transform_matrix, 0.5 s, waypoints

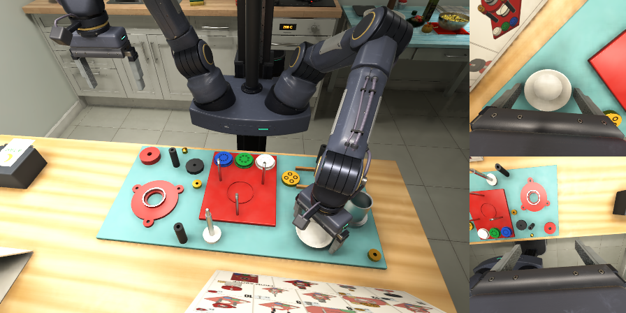R 408 -294 1172, 0 0 -100, 1 -100 0, 110. L 589 204 895, 0 1 -100, -74 -67 0, 107. Base. Camera 912 59 1495, -67 -10 -73, -12 99 -3
right matrix: 1.000 0.012 0.003 0.408 0.012 -1.000 0.003 -0.294 0.003 -0.003 -1.000 1.172; gripper: 0.110
left matrix: 0.674 -0.739 -0.003 0.589 -0.739 -0.674 0.006 0.204 -0.007 -0.002 -1.000 0.895; gripper: 0.107
base: 0.000 0.000 0.000

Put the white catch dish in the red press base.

left matrix: 0.674 -0.739 -0.002 0.589 -0.739 -0.674 0.006 0.203 -0.006 -0.002 -1.000 0.895; gripper: 0.077
